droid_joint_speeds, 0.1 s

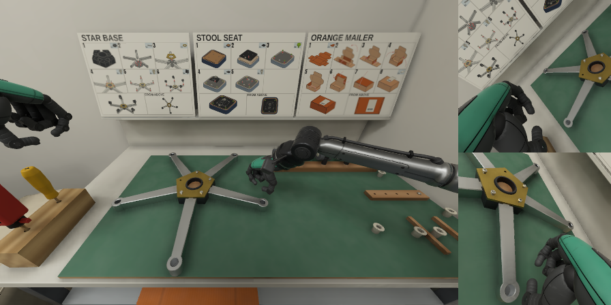R joints 101 51 -90 108 77 -58 23, 544 -98 69, -6 -3 -100, 79 61 -7, 11, tips 18 28 107, 17 66 108, 6 43 74, -10 40 66, -21 39 60. L joints 136 88 -88 113 96 -86 16, 459 360 286, 0 0 -100, -98 20 0, 10, tips 17 -29 107, 18 -65 107, 7 -43 74, -10 -40 66, -21 -39 59. Torso joints 170. Base. Head 0 20. Camera 193 0 433, 84 0 -54, 0 -100 0

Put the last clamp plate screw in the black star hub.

[-0.03, 0.44, 0.04, 0.13, -0.22, -0.16, 0.42, 0.88, 0.000, 0.000, 0.000, 0.000, 0.000, 0.000, 0.000, 0.000, 0.000, 0.000, 0.000, 0.000, 0.000, 0.000, 0.000, 0.00, 0.00, 0.00, 0.00, 0.00, 0.00, 0.00, 0.89, 0.000, 0.000, 0.000, 0.000, 0.000, 0.000, 0.000, 0.000, 0.000, 0.000, 0.000, 0.000, 0.000, 0.000, 0.000, 0.000, 0.000, 0.000, 0.00, 0.00, 0.00]
